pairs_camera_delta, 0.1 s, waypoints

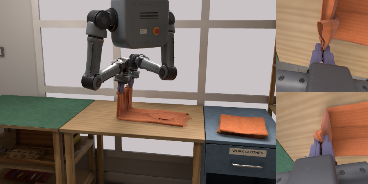R -59 -47 2195, -18 94 29, 92 26 -28, 8. L -123 -1 2016, -18 94 30, 93 27 -27, 8. Base. Camera 1478, 0 -97 -24

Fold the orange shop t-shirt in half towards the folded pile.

R: position x=+3 y=+0 z=+0 rotation rx=+0.0 ry=+0.1 rz=-0.3 grip=-2 | L: position x=+3 y=+1 z=-1 rotation rx=+0.1 ry=+0.1 rz=-0.2 grip=-1 | base forward=-26 left=-16 turn_left=+0.0
